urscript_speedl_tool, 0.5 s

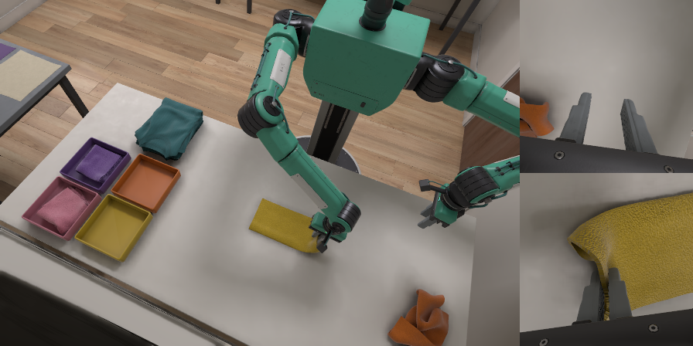R 237 1018 348, -18 98 7, -91 -19 38, 6. L 530 857 348, -12 99 -4, 47 9 88, 34. Base. Camera 1049, 3 86 50, 100 -4 0

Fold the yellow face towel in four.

speedl(in_tool([0.001, 0.025, -0.053, -0.09, -0.01, -0.01]), a=5) # right
rq_move(244) # right
speedl(in_tool([0.000, 0.000, 0.000, 0.00, 0.00, 0.00]), a=5) # left
rq_move(177) # left
set_base([0.000, 0.000, 0.000])
